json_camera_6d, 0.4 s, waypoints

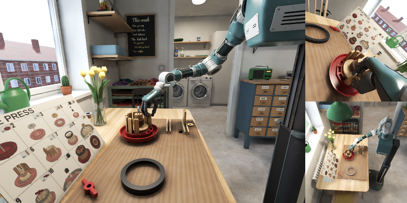R -14 71 793, -2 98 21, -91 7 -41, 13, tips 14 33 124, 24 60 125, 4 60 125, -10 43 56, -22 42 51. Base. Camera 1136, -1 -97 -24
{"arm": {"position": [-0.014, 0.071, 0.793], "rotation": [0.417, 0.198, -0.887, -0.909, 0.068, -0.412], "gripper": 0.013, "thumb": [0.014, 0.033, 0.124], "index": [0.024, 0.060, 0.125], "middle": [0.004, 0.060, 0.125], "ring": [-0.010, 0.043, 0.056], "little": [-0.022, 0.042, 0.051]}, "base": [0.000, 0.000, 0.000]}

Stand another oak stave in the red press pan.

{"arm": {"position": [-0.015, 0.064, 0.791], "rotation": [0.417, 0.198, -0.887, -0.909, 0.067, -0.412], "gripper": 0.018, "thumb": [0.015, 0.030, 0.124], "index": [0.024, 0.064, 0.125], "middle": [0.007, 0.064, 0.125], "ring": [-0.010, 0.041, 0.064], "little": [-0.022, 0.040, 0.055]}, "base": [0.000, 0.000, 0.000]}
